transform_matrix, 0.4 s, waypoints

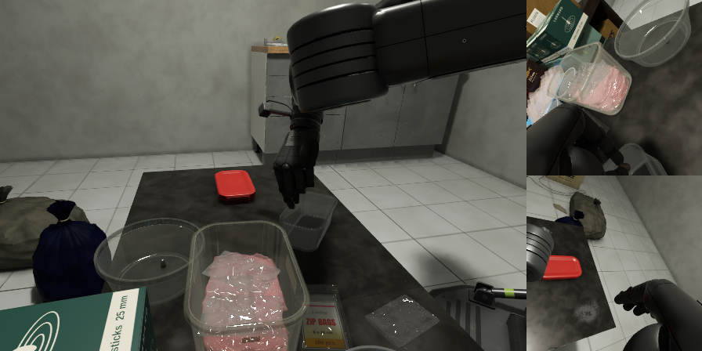R 465 -52 848, 0 0 -100, 100 0 0, 96, tips 15 -12 123, 21 106 124, 4 106 125, -13 107 122, -28 104 102. L 508 209 595, -17 0 -99, 7 -100 -1, 0, tips 15 -37 124, 16 -56 126, 6 -44 71, -10 -41 64, -22 -39 58. Camera 272 701 875, 49 -78 -39, -84 -54 2
right matrix: 0.000 1.000 -0.002 0.465 1.000 0.000 -0.002 -0.052 -0.002 -0.002 -1.000 0.848; gripper: 0.096; thumb: 0.015 -0.012 0.123; index: 0.021 0.106 0.124; middle: 0.004 0.106 0.125; ring: -0.013 0.107 0.122; little: -0.028 0.104 0.102
left matrix: 0.984 0.073 -0.166 0.508 0.073 -0.997 -0.004 0.209 -0.165 -0.008 -0.986 0.595; gripper: 0.000; thumb: 0.015 -0.037 0.124; index: 0.016 -0.056 0.126; middle: 0.006 -0.044 0.071; ring: -0.010 -0.041 0.064; little: -0.022 -0.039 0.058

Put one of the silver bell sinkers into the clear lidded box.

right matrix: 0.000 1.000 -0.001 0.465 1.000 0.000 -0.001 -0.052 -0.001 -0.001 -1.000 0.848
left matrix: 0.976 0.125 -0.176 0.493 0.123 -0.992 -0.020 0.182 -0.177 -0.002 -0.984 0.593; thumb: 0.015 -0.040 0.124; index: 0.016 -0.053 0.125; little: -0.021 -0.039 0.058
